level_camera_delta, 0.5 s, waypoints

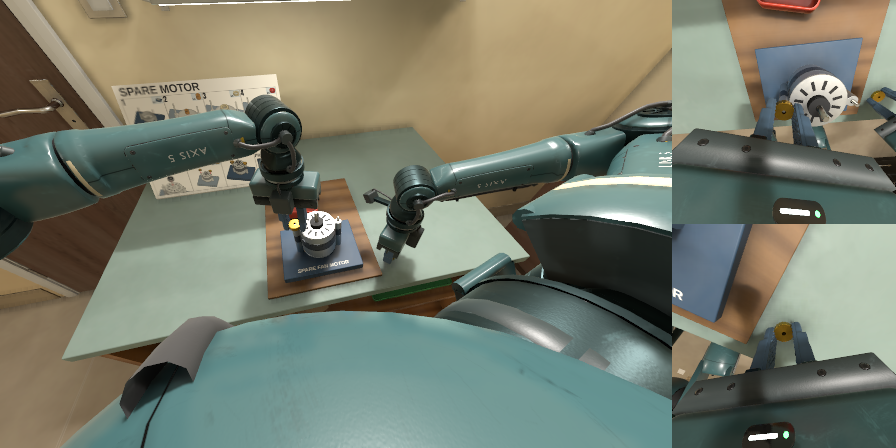R 133 463 297, 0 100 1, 55 -1 84, 23. L -85 356 300, 0 100 0, 99 0 -10, 23. Base. Head -29 50. Camera 480, 0 76 64, 100 0 0

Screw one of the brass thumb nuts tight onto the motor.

R500500500500500500477 L500502499499489501515 E500500
